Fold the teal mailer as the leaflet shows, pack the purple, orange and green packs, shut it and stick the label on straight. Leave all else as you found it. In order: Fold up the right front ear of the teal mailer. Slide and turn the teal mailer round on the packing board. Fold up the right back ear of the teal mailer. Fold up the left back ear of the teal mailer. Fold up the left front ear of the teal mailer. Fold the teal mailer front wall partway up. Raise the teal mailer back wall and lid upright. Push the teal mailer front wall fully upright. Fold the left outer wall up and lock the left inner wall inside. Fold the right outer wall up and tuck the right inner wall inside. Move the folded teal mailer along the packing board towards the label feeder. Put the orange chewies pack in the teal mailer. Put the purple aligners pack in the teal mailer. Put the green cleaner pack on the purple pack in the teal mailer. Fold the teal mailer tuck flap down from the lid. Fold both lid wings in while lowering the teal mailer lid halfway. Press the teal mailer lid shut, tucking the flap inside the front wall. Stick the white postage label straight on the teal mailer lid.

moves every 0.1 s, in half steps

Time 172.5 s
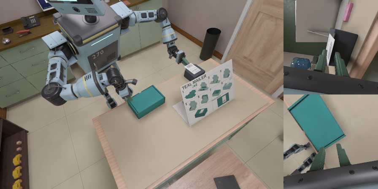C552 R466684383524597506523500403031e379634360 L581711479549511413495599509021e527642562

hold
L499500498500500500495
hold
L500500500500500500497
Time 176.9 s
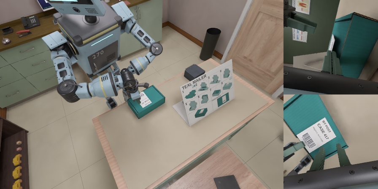C552 R477695384514599504527500404031e395637365 L477707407548514413493599512000e513676493

hold
R528518511499500511497 L502502499
R554538523497500519500 L504502499
R555548529495500520500 L508504500
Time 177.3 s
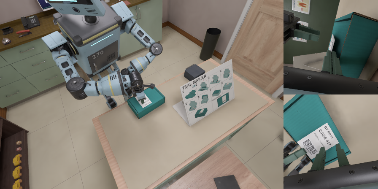C552 R485700387505600502527501404028e404638371 L477707406548514413493599512000e513676493

R542548520495500514497
R521548511498500507500
R507544502499500502497
R500540500 L500500500
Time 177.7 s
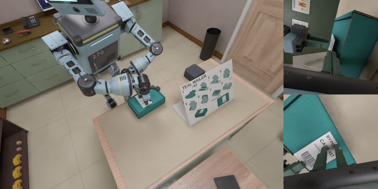C552 R489710388499600500527500404022e414643379 L477707406548514413493599512000e513676493

R501534502499500498497
R500520500
R501518502502500499497
R500518500502500501500
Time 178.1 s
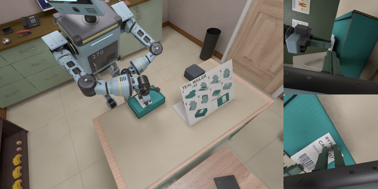C552 R489712388500600499527499404015e414645379 L478707406548514413494599512000e513676493

R499518504502500501497
hold
R498518507502500501497 L500500500500500500508
L500498500
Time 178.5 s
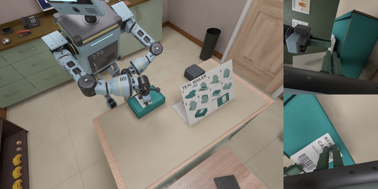C552 R489712388500600498526498404011e414644379 L477708407548514413494599512007e513676493

R498518509504500501497 L502494499500500500509
L502494499
R497518511504498501497 L502496499
hold
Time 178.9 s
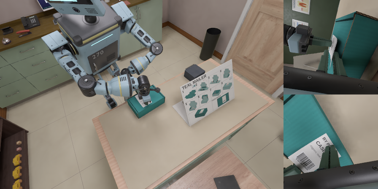C552 R489712387501600498527498404001e414644379 L477707406548514413494599512013e514676493

R497518511505500503497
hold
hold
hold
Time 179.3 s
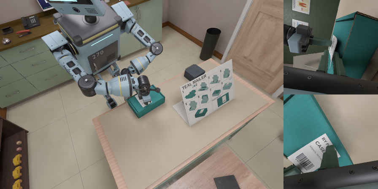C552 R489712387500600498526498404000e414645379 L477707406548514413494599512013e514676493

L493498514
L485496531e502502506
L478496543
R497514511 L475494548501500502507
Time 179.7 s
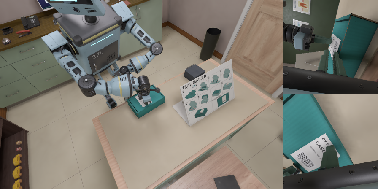C552 R489712387500600498526498404000e414645379 L473706414548514413493599512014e514676494

R497496511 L470486558503500503500
R494476516e496482493 L469472562507500502520
R479470532 L470454558512500505500e494526539
R464484553 L475444546514500507500e486538551
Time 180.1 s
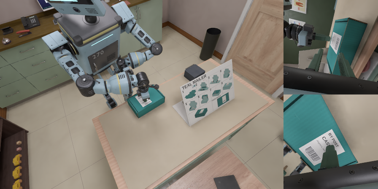C552 R486708393500600500527500404000e412642377 L467698426547522414490598519040e513681500

R472508542500500500500 L487462528e488526532
R491520515 L498488509502498501500e494508510
R500528500 L501500498e498502501
R499526498
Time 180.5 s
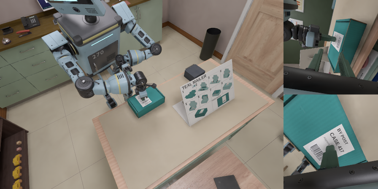C552 R483712397500600500526500404000e411644376 L466695428547524415488597521040e511684504

R500516500
hold
hold
hold
hold
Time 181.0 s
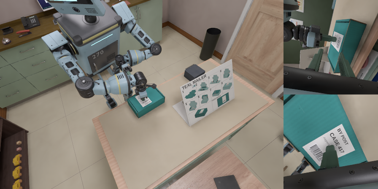C552 R483712397500600499527499404000e411644376 L465695428547524415488597521040e511684504

R496488507
R490472517
R478472533
R468490545
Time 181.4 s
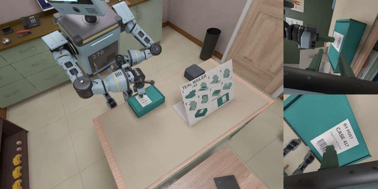C552 R480708402500600500526500404000e409643375 L466695428547524415488597521040e511684504

R479510532
R494522510
R500526500
R500524500
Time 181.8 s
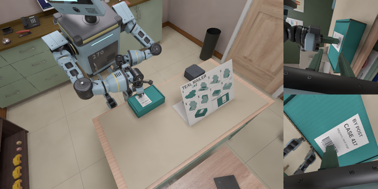C552 R478712405500600500527500404000e408645375 L466695428547524415488597521040e511684504

R501516502
hold
hold
hold
R498486499502500499510
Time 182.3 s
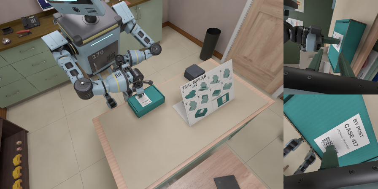C552 R478713405500600500526500404000e408646375 L465695428547524415488597521040e511684504

R496460491501500498524e488474485
R489440472502500491500e468464471
R478436456503500487528e446468460
R472436449504500484500e434472459
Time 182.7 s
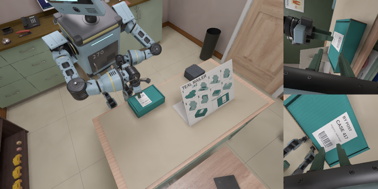C552 R475702399506600501526500404038e402639369 L466695428547524415488597521040e511684504

R472438447504500484532e430474462
R474436447504500484500
R475444451505500486500
R484462469502500491500
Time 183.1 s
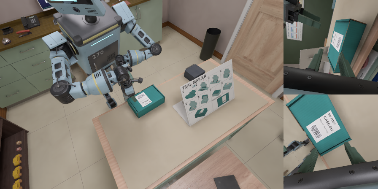C552 R470688388517598505526500404070e387634362 L466695428547524415488597521040e511684504

hold
hold
hold
hold
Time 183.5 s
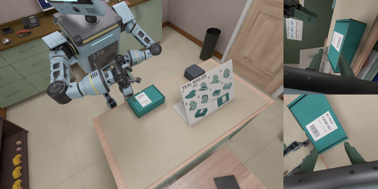C552 R469687387518598505526500404070e385634361 L466695428547524415488597521040e511684504

hold
hold
R499502498
hold
hold
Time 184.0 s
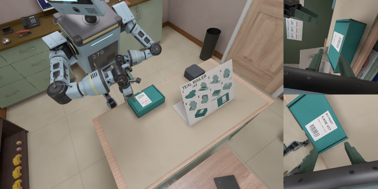C552 R469687387518598505526500404070e385634361 L466695428547524415488597521040e511684504

hold
hold
hold
hold
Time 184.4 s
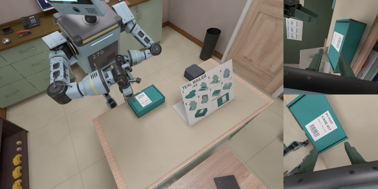C552 R469687387518598505526500404070e385634361 L466695428547524415488597521040e511684504

hold
hold
hold
hold
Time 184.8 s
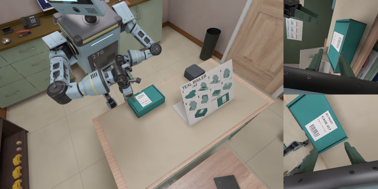C552 R469687387518598505526500404070e385634361 L466695428547524415488597521040e511684504

done
